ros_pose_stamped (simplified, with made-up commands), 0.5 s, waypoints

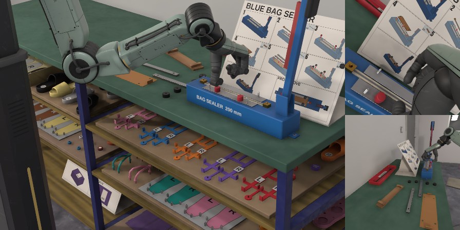R 477 -277 96, 2 0 -100, 100 -1 2, 23, tips 22 27 129, 22 84 131, 8 53 90, -13 48 79. Base. Camera -673 -1318 795, 59 66 -46, 73 -68 -5
pose: {position: {x: 0.4769, y: -0.2773, z: 0.0956}, orientation: {x: 0.709, y: 0.705, z: 0.008, w: 0.006}}
gripper: {position: 0.0227}
thumb: {thumb_x: 0.0221, thumb_y: 0.0267, thumb_z: 0.1293}
index: {index_x: 0.0225, index_y: 0.0844, index_z: 0.1306}
middle: {middle_x: 0.0081, middle_y: 0.0526, middle_z: 0.0901}
ring: {ring_x: -0.0132, ring_y: 0.0484, ring_z: 0.0794}
base: {forward: 0.0000, left: 0.0000, turn_left: 0.000}

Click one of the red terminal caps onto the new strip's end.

pose: {position: {x: 0.4701, y: -0.2633, z: 0.0906}, orientation: {x: 0.709, y: 0.705, z: 0.013, w: 0.012}}
gripper: {position: 0.0161}
thumb: {thumb_x: 0.0220, thumb_y: 0.0313, thumb_z: 0.1288}
index: {index_x: 0.0232, index_y: 0.0787, index_z: 0.1305}
middle: {middle_x: 0.0076, middle_y: 0.0526, middle_z: 0.0898}
ring: {ring_x: -0.0132, ring_y: 0.0484, ring_z: 0.0802}
base: {forward: 0.0001, left: 0.0000, turn_left: 0.000}
